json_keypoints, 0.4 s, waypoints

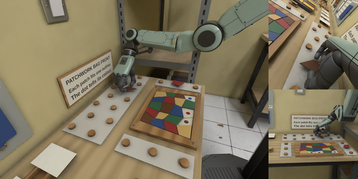R 649 -217 3, -5 6 -100, 53 85 2, 25, tips 22 25 129, 22 87 130, 8 52 90, -14 48 80. Base. Camera 606 403 384, 2 -85 -53, -100 1 -4
{"arm": {"points": [655.0, -224.3, 122.6, 636.8, -236.3, 2.4, 660.7, -197.6, 3.6], "thumb": [21.8, 25.3, 128.8], "index": [22.1, 87.2, 130.3], "middle": [7.7, 52.5, 89.6], "ring": [-13.5, 48.3, 80.0]}, "base": [0.0, 0.0, 0.000]}

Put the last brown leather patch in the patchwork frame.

{"arm": {"points": [655.0, -224.3, 122.8, 639.1, -232.6, 2.7, 658.4, -201.4, 3.6], "thumb": [21.8, 30.2, 128.8], "index": [22.4, 80.0, 130.3], "middle": [8.0, 52.5, 90.2], "ring": [-13.3, 48.3, 80.4]}}
